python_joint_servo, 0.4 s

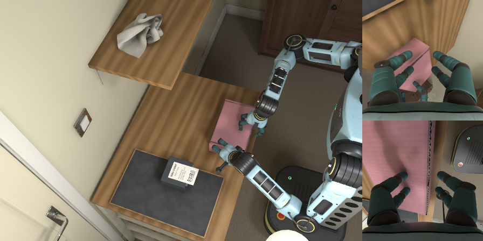R joints 71 21 -92 106 57 -86 -93, 419 -6 91, 23 0 -97, -97 0 -23, 56, tips 19 -36 131, 19 36 131, -19 36 131, -19 -36 131. L joints 4 22 -8 119 -139 76 -1, 506 154 129, 53 -46 -71, 72 -20 67, 38, tips 18 27 131, 19 -27 131, -19 -27 131, -19 28 131. Torso joints 753. Base. Camera 348 802 1517, 23 -45 -86, -94 -34 -7
right.servo_j([1.232, 0.362, -1.599, 1.857, 0.991, -1.508, -1.619])
right.gripper.move(0.056)
right.move_thumb(0.019, -0.036, 0.131)
right.move_index(0.019, 0.036, 0.131)
right.move_middle(-0.019, 0.036, 0.131)
right.move_ring(-0.019, -0.036, 0.131)
left.servo_j([0.076, 0.390, -0.137, 2.071, -2.418, 1.318, -0.022])
left.gripper.move(0.038)
left.move_thumb(0.018, 0.027, 0.131)
left.move_index(0.019, -0.027, 0.131)
left.move_middle(-0.019, -0.027, 0.131)
left.move_ring(-0.019, 0.028, 0.131)
torso.move(0.753)
base.move(0.000, 0.000, 0.000)

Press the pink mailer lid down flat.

right.servo_j([1.237, 0.364, -1.593, 1.865, 0.998, -1.516, -1.617])
left.servo_j([-0.211, 0.370, 0.005, 2.163, -2.536, 0.889, -0.123])
left.gripper.move(0.030)
left.move_thumb(0.018, 0.025, 0.131)
left.move_index(0.019, -0.024, 0.131)
left.move_middle(-0.019, -0.025, 0.131)
left.move_ring(-0.019, 0.025, 0.131)
